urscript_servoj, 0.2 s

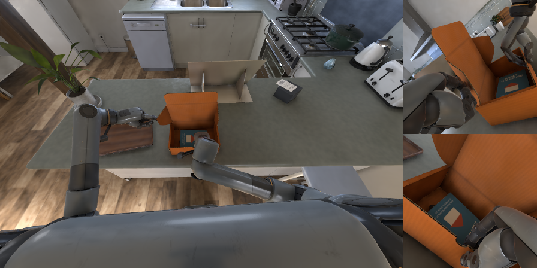R joints 11 27 -62 120 -12 -86 68, 417 -14 64, 1 0 -100, 100 1 1, 0, tips 16 40 123, 24 52 124, 6 53 125, -13 52 121. L joints 3 23 9 113 75 -84 -53, 512 221 140, 16 -33 -93, -39 84 -37, 0, tips 35 -77 94, 29 -108 122, 6 -40 65, -13 -38 60. Torso joints 810. Base. Head -4 57. Camera 118 -4 651, 54 -4 -84, -7 -100 0
servoj([0.1991, 0.4716, -1.0874, 2.0989, -0.2180, -1.5062, 1.1899]) # right
rq_move(255) # right
set_thumb([0.016, 0.040, 0.123]) # right
set_index([0.024, 0.052, 0.124]) # right
set_middle([0.006, 0.053, 0.125]) # right
set_ring([-0.013, 0.052, 0.121]) # right
servoj([0.0585, 0.4000, 0.1579, 1.9640, 1.3040, -1.4624, -0.9265]) # left
rq_move(255) # left
set_thumb([0.035, -0.077, 0.094]) # left
set_index([0.029, -0.108, 0.122]) # left
set_middle([0.006, -0.040, 0.065]) # left
set_ring([-0.013, -0.038, 0.060]) # left
set_torso([0.810])
set_base([0.000, 0.000, 0.0000])
set_head([-0.0655, 0.9996])

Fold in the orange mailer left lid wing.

servoj([0.1955, 0.4712, -1.0880, 2.0863, -0.2172, -1.4983, 1.1974]) # right
rq_move(254) # right
set_thumb([0.024, 0.078, 0.102]) # right
set_index([0.022, 0.034, 0.114]) # right
set_middle([0.006, 0.040, 0.118]) # right
set_ring([-0.012, 0.045, 0.118]) # right
servoj([-0.0350, 0.3245, 0.1299, 2.0656, 1.2423, -1.3701, -0.8900]) # left
set_index([0.029, -0.111, 0.120]) # left
set_ring([-0.013, -0.037, 0.060]) # left
set_base([0.000, 0.000, -0.0005])
